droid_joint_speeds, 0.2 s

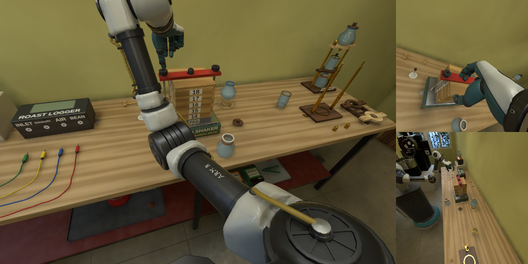R joints 70 7 89 -30 -113 21, 575 -371 373, 11 -13 -99, 66 -73 17, 49, tips 15 15 124, 24 79 125, 6 79 125, -10 40 66, -21 39 60. Torso joints 279. Base. Head -42 40. Camera 99 -60 602, 51 -51 -69, -67 -74 6

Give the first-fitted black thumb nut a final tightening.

[-0.01, -0.02, 0.12, -0.03, -0.08, -0.06, 0.49, 0.000, 0.000, 0.000, 0.000, 0.000, 0.000, 0.000, 0.000, 0.000, 0.000, 0.000, 0.000, 0.000, 0.000, 0.000, 0.000, 0.000, 0.000, 0.00, 0.00, 0.00]
